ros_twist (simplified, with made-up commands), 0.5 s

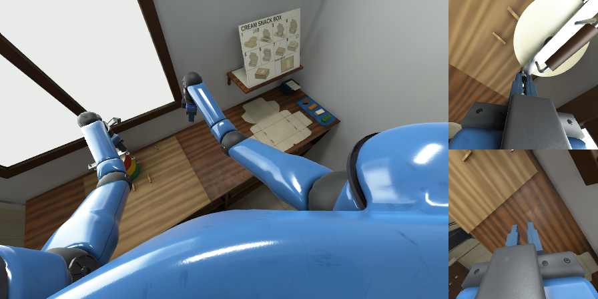R 669 15 317, 6 21 -98, 98 -20 1, 20. L 623 412 236, -1 1 -100, 67 74 0, 9. Base. Camera 94 -17 933, 48 -13 -87, -25 -97 0

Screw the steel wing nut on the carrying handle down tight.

right_twist: {linear: {x: 0.000, y: 0.000, z: 0.000}, angular: {x: 0.00, y: 0.00, z: 0.00}}
right_gripper: {position: 0.020}
left_twist: {linear: {x: 0.001, y: -0.002, z: 0.000}, angular: {x: 0.00, y: 0.00, z: -2.10}}
left_gripper: {position: 0.010}
cmd_vel: {linear: {x: 0.000, y: 0.000}, angular: {z: 0.000}}
